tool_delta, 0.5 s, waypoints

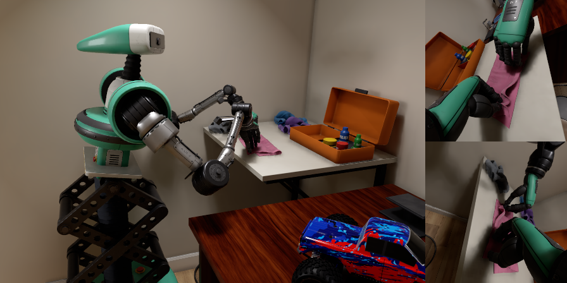R 159 478 1402, 27 96 1, 9 -4 100, 28, tips 15 26 125, 21 68 125, 4 68 125, -13 69 121, -28 71 109. L 163 469 1553, 4 100 1, -80 2 60, 0, tips 14 -42 125, 22 -53 127, 4 -47 124, -13 -47 122, -27 -49 109. Base. Camera 498, 0 31 95, 100 -1 0

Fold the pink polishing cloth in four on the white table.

R500500508500500500499t500500500i500500501m500500500r500500500l500501500 L500500500500500500501t503484494i498512496m500502499r500499500l500499500 B500500500
